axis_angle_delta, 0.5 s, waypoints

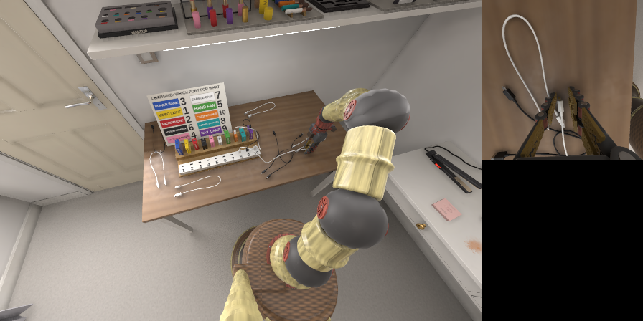R 605 -209 22, -1 0 -100, -98 -20 1, 27. Base. Camera 46 189 827, 51 0 -86, 1 -100 0

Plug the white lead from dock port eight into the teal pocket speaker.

position: -1.6 1.7 0.1; rotation: 0.69 -0.68 0.23 0.1
base: 0.0 0.0 0.0
